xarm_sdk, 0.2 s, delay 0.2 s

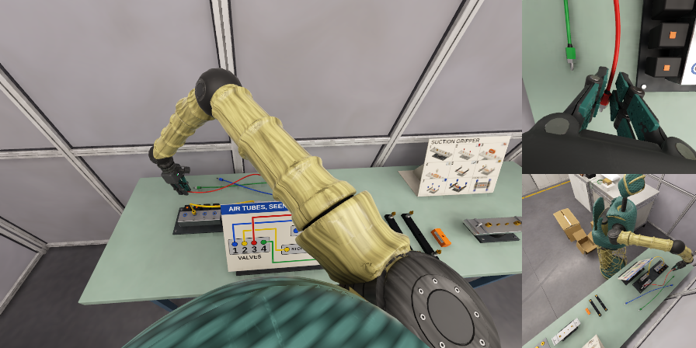R 854 -20 71, -10 -12 -99, -73 68 -1, 15. Base. Head -30 46. Camera 120 -40 834, 60 -35 -72, -50 -87 0
arm.set_servo_cartesian([853.8, -19.7, 71.4, -179.5, -9.2, -132.9])
arm.set_gripper_position(117)
base.move(0.0, 0.0, 0.0)
head.move(-30.1, 46.0)

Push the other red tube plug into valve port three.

arm.set_servo_cartesian([831.5, -35.8, 90.6, -179.8, -18.6, -148.2])
arm.set_gripper_position(0)
